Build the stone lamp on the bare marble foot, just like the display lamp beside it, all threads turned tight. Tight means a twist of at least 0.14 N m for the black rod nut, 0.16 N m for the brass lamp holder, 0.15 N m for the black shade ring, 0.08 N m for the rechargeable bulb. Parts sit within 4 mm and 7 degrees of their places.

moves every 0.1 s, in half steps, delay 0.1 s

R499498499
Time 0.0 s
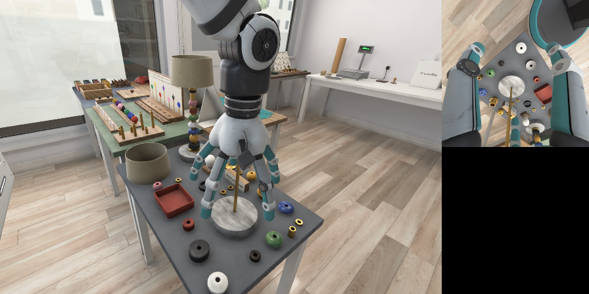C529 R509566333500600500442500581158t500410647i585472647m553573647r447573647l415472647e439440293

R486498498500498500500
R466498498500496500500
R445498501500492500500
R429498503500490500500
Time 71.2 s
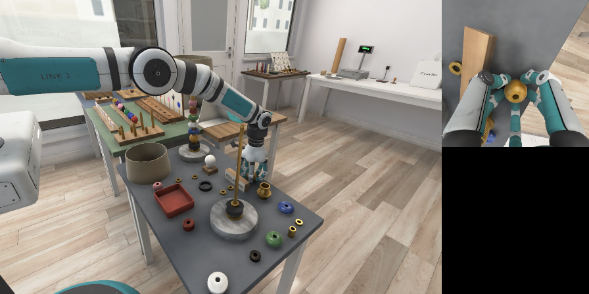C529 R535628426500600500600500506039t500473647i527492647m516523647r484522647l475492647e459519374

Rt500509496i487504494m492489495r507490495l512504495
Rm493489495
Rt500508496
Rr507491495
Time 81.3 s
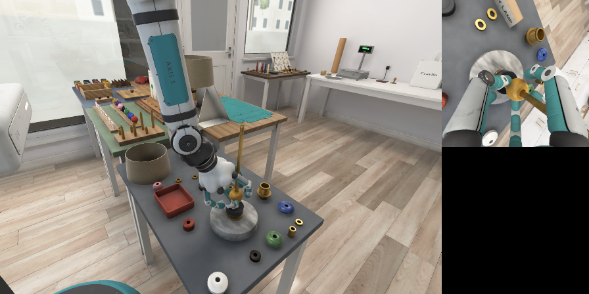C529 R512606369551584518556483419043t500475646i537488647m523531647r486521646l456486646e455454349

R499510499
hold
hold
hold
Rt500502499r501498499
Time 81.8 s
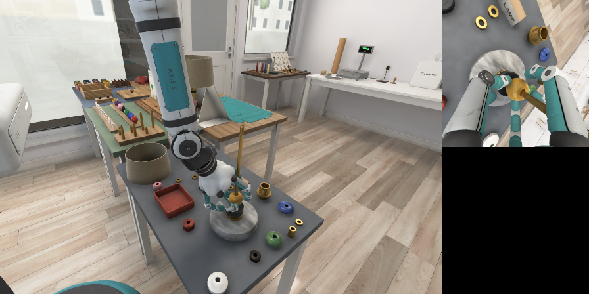C529 R512608369551584518556483419043t500475646i537488647m523531647r486521646l456486646e456457349

Rt500500499r500499500
Rt500499500i501500500r500501500l499500500
Rm501501500r500501500
Rt500499500i502499500m501502500r499501500l498499500
Rt500499500i502499500r499501500l498499500
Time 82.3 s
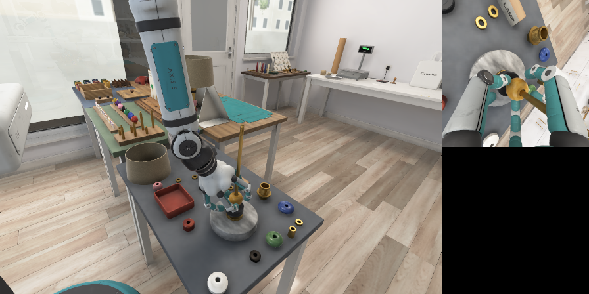C529 R512608369551584518556483419045t500474646i538488647m523532647r485522646l455486646e456457349

Rt500495500i505498500m503504500r497504500l495498500
Rt500491500r494508500
Rt500490501i502499500m502502500r493508501
Ri499500500m500500499l499500501
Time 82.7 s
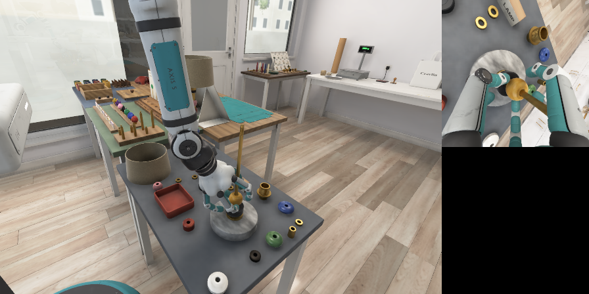C529 R512608369551584518556483419054t500469646i542486647m525535647r482525646l452484646e456457349

Rt500496500i498501499m499499500r497503500l501501500
Ri497501500m499498500l502501500
R497498497i497501500m498498501l503501500
Ri497501500m498497500l503501500
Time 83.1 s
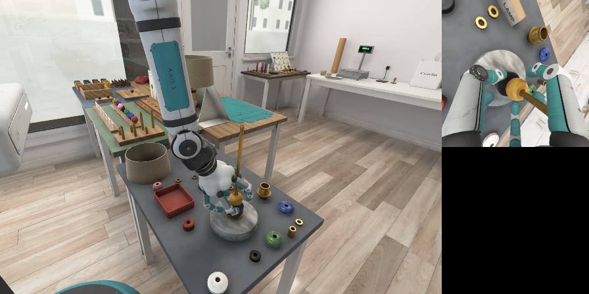C529 R512608369551584518556483419064t500461647i541487647m525535647r477531646l451484646e456457349

R488490495i497501500l503501500
R471476490l503501500
R456458483l503501500
R443446480l503501500
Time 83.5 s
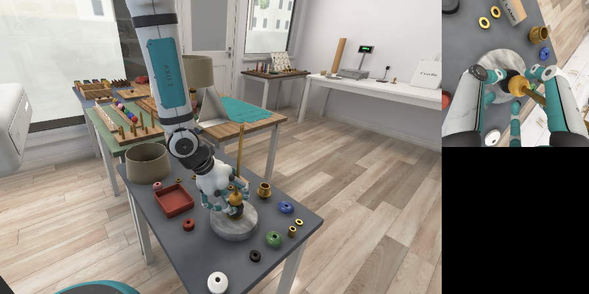C529 R510606368551584518556483419062t500461647i538488647m523532647r477531646l455485647e455454349

R445448479l503501500
R458460483l503501500
R474476490l503501500
Rl503501500
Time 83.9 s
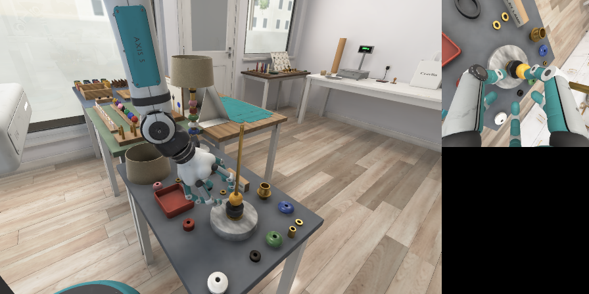C529 R499595364552584518556483419062t500461647i537488647m523532647r477531646l458486647e447443346

R499496499l503501500
Rl503501500
hold
R496500496499500504500
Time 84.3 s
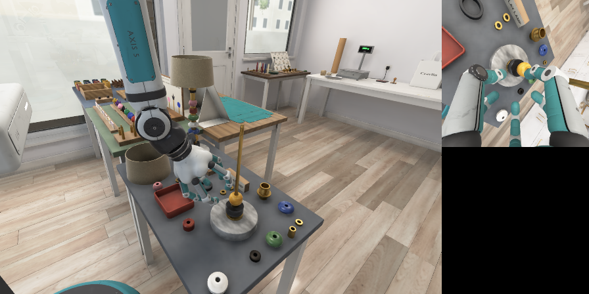C529 R497594364551584518556483419062t500461647i537488647m523532647r477531646l461488646e445442345

R490502496496500510500
R484506494494500516500
R476508491492500523500
R470508488490500529500
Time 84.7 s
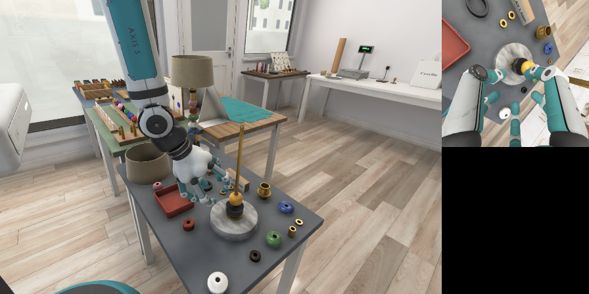C529 R495595363545588516558485420062t500461647i537488647m523532647r477531646l462488646e444441345

R468508487490500532500
R468510487490500532500
R467512486487500532500
R468510487488500530500
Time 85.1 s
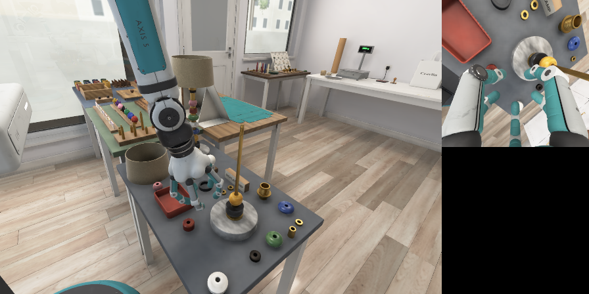C529 R488598361525596509560492421062t500461647i537488647m523532647r477531646l463488646e444440344

R471508490490500529500
R477506492492500523500
R483506492495500517500
R490504493
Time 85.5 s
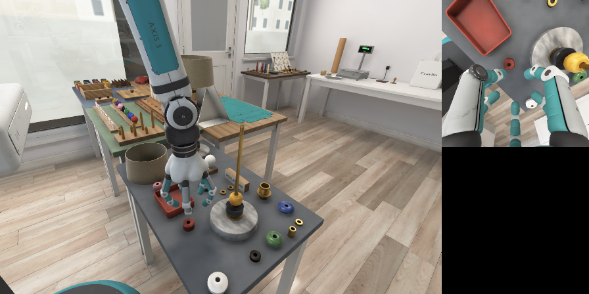C529 R482600358504600501561498421062t500461647i537488647m523532647r477531646l463488646e445442345

R497500497499500504500
R499498499
hold
hold
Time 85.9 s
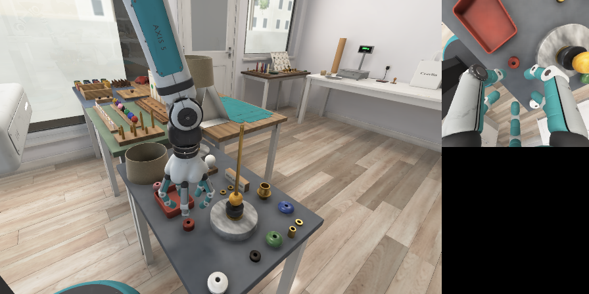C529 R480600358499600500561500421062t500461647i537488647m523532647r477531646l463488646e446443345

hold
B500499500
B501493500
B502481500
B502466500
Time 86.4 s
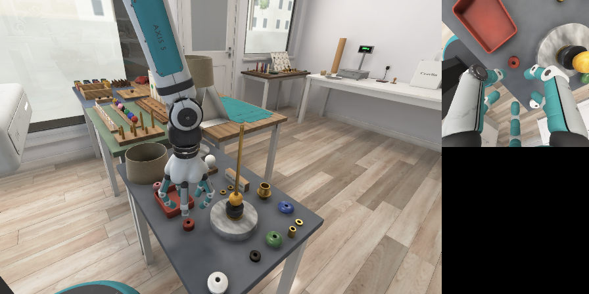C529 R481600357500600500561500421062t500461647i537488647m523532647r477531646l463488646e448443343

B503454500
B504446500
B505441501
B505440501
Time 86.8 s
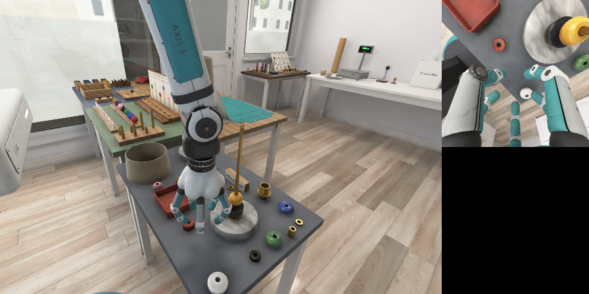C529 R493601343500600500561500421062t500461647i537488647m523532647r477531646l463488646e459443330

B504443500
B503449500
B503458500
B502469500
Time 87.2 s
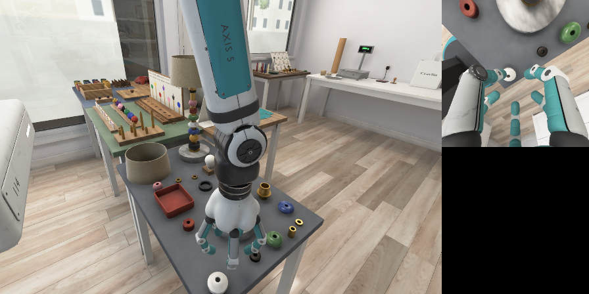C529 R509601324499600500561500421062t500461647i537488647m523532647r477531646l463488646e475443311

B501483500
hold
hold
hold
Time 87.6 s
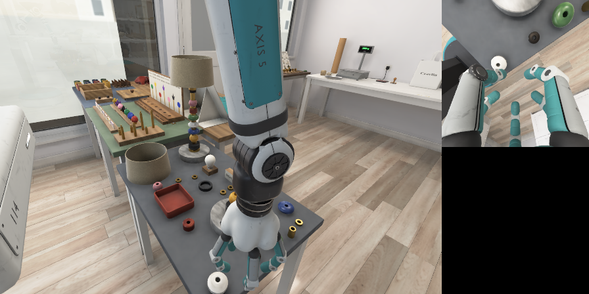C529 R515601317499600500561500421062t500461647i537488647m523532647r477531646l463488646e480443305

hold
hold
hold
hold
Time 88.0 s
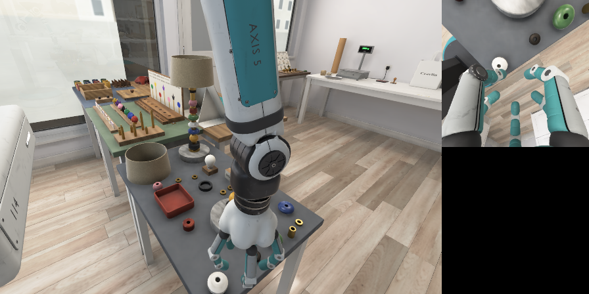C529 R514601317500600500561500421062t500461647i537488647m523532647r477531646l463488646e480443305

hold
hold
Rt500494502i510497502m503504502r496505502l491497503
Rt500478505i530490504m512517505r487518505l472491504
Rt500464503i555482495m521529503r480528503l445482495
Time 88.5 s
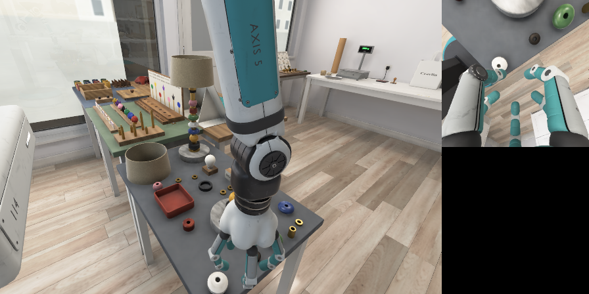C529 R514601317499600500561500421064t500460647i539487647m524533647r476532647l461487647e480443305

Rt500461499i558481485m522531499r475534498l439480483
Rt500473496m518525495r482526495l454485480
Rt500483496
Ri512496491r496506498l490497492
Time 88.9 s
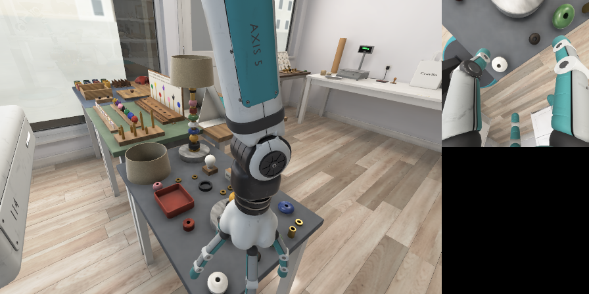C529 R514601317499600500561500421154t500415648i602467637m549568648r450570648l393465635e480443305

Ri509497493
Rt500500499l498499498
R507500507500496500500t500505500m498497500r502497500
R523506522500490500500t500508500m496495500r504494500
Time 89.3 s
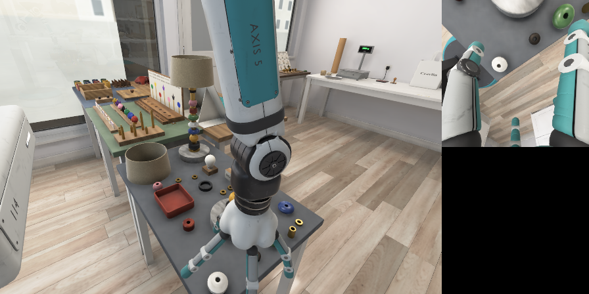C529 R514601317499600500562500421158t500410647i612463630m552572647r447573647l388464630e480443305

R543512542500484500500t500510500m495492500r506492500
R562518563500476500500t500510500m494492500r506491500
R573520577500470500500t500508500m494492500r506491500
R579522582501470499500t500507500m494492500r506491500
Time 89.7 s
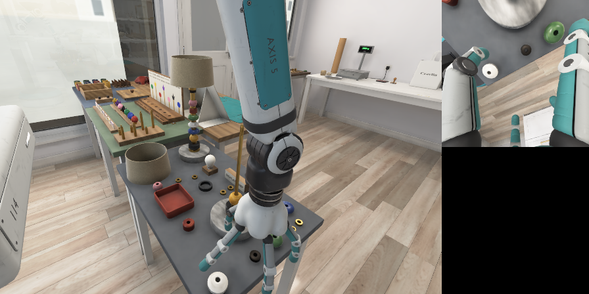C529 R523603326499600499571500429142t500421647i612463630m546564647r454564647l388463630e484448310

R582522582501470499500t500505500m494491500r506491500
R582522582501472499500t500506500m494491500r506491500
R582522582501472499500t500506500m494491500r507491500
R582522585501472499500t500507500m493491500r507491500
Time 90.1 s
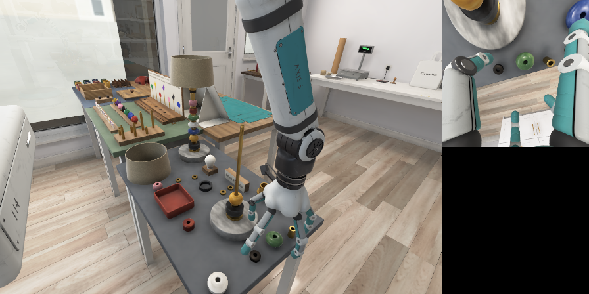C529 R541608345499600499585500447119t500429647i612463630m539553647r461553647l388463629e490462319

R581520581501474499500t500508500m493491500r507491500
R575518575501476499500t500508500m493491500r507491500
R565516563501480499500t500509500m493491500r507491500
R545510545501486499500t500508500m493490497r507490496
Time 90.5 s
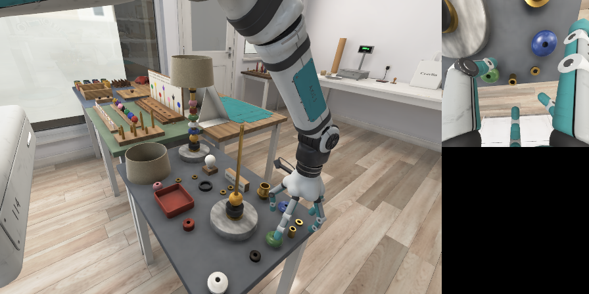C529 R560614364499600499594500467092t500440647i612463630m530542647r470541647l388463629e495486327

R526504527503492497500t500509500m493490492r507490492
R512500511t500509500m493491489r506491489
Rt500510499m494492489r506492490
Rt500511494m494492493r506492493
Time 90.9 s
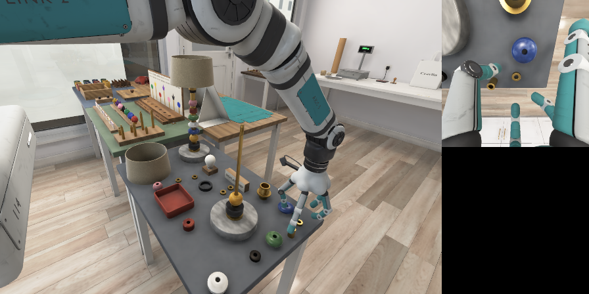C529 R566615370500600500596500472067t500450647i612463630m522530640r478530639l388463629e496491328

Rt500511491m494492497r506491497
Rt500511488m498497499r502498499
Rt500510491m498497499r502497499
Rt500510495m498497500r502498500
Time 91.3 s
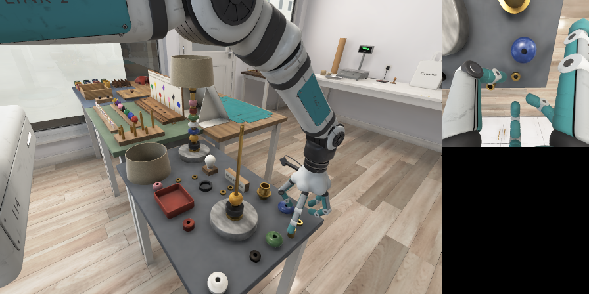C529 R566615370500600500596500472043t500464638i612463630m516522633r485521633l388463629e496491328

Rt500508498
Rt500498502m499498499r501498499
Rt500502497i498501501m495493495r505493495l502501502
Rt500496500i500500499m500499500r500499500l500500499
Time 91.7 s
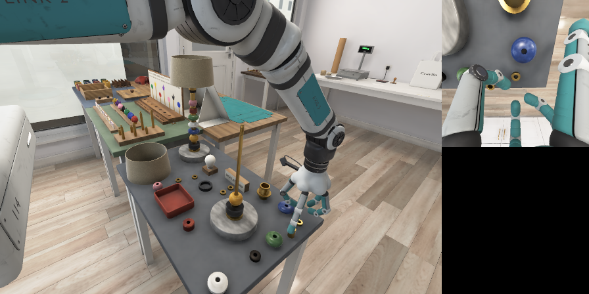C529 R566615370500600500596500472033t500473633i612463630m514519633r486519633l388463629e496491328

R499500499t500501499m501501501r499501501
R500518497t500504501
R503540497t500507497i503499497m498497498r502497498l501500501
R503556497t500501500i504499496m501501500r500501500l499500500
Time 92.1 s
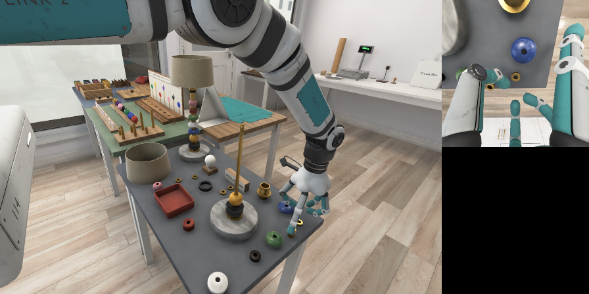C529 R566617370500600500596500472032t500473632i609465633m513518632r487518632l388464629e496492328

R500560497t500500501m501501501r499501501
R500548497
R499532499
R499522499
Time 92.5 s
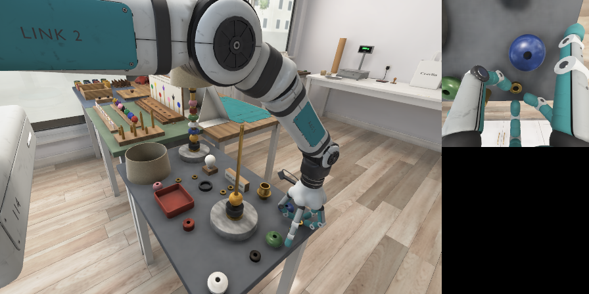C529 R566630369500600500596500472031t500476633i609465633m514518632r486518632l387463629e497505328

R499518499
R500510497
Ri502499498
Ri503499497m500501500
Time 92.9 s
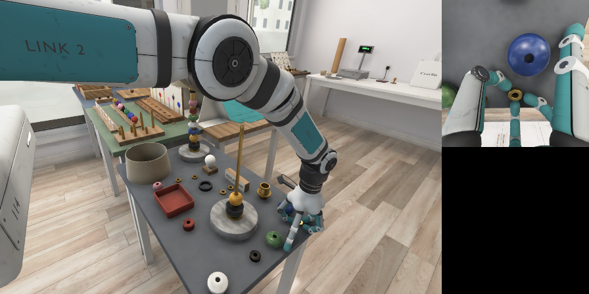C529 R566633369500600500596500472030t500476632i609465633m514518632r486518632l387463629e497508328

hold
Rt500501500i505498495m499500500r501500500
Rt500505500m497497500r503497500
Ri504499496
Rt500504501m498496501r503497501
Rt500504501m498496501r503497501
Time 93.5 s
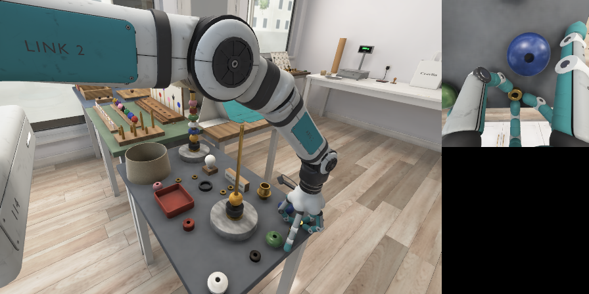C529 R567633369500600500596500472024t500480632i610464632m512516632r488516632l387463629e497508328

Rt500504501m498496501r503497501
Rt500501499m499499499r501499499
R496504499t500504496i502499498m497496496r503496496l502501502
Rt500508493i499500501m495493493r505493493l505502505
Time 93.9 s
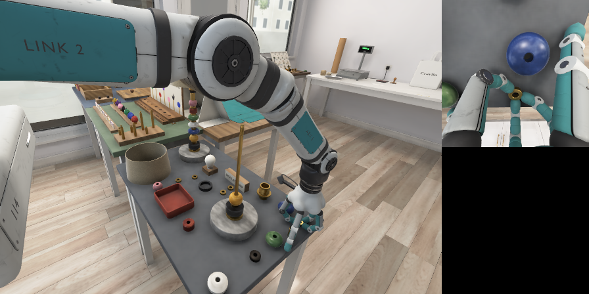C529 R567633369501600500596499472019t500483633i609465633m511514633r490514633l387463629e497508328

Rt500509493i496501504m494492494r505493494l507502506
Rt500509494i494502505r505493495l507502506
Ri493502506
Rl506502505
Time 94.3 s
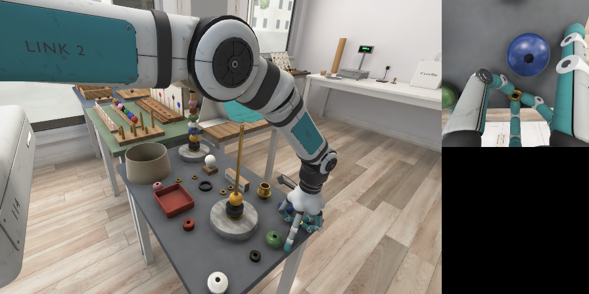C529 R567633370500600500596500471017t500484631i608465633m510513632r490514631l390465632e497508328

Ri492502506l508502506
hold
hold
R498494496
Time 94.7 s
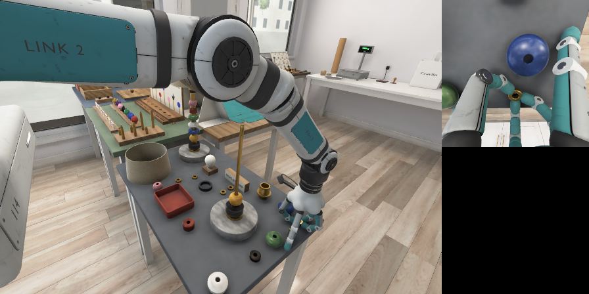C529 R566633370500600501596500472017t500484631i605466636m510513632r490514632l393465634e497508328

R498478496
R497458497l506502505
R494436500l506502504
R480414504500504500500
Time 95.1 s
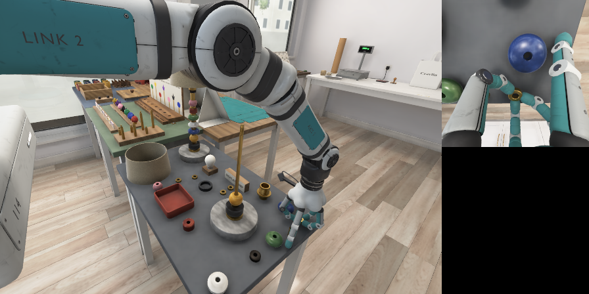C529 R566629369500600500596500472017t500484631i598468641m510513632r490514632l398467639e497503328

R466400510499506501500
R459392514499508501500r506493494l503501502
R458392513500508500500
R458394513500508500500
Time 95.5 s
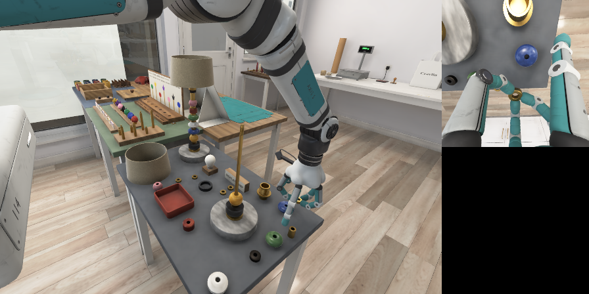C529 R560608372500600500595500468017t500484631i598468641m510513632r490514632l404469642e493482329

R458394513499508501500
R458394513500508503500
R455392513500508503500
R452394510500508500500
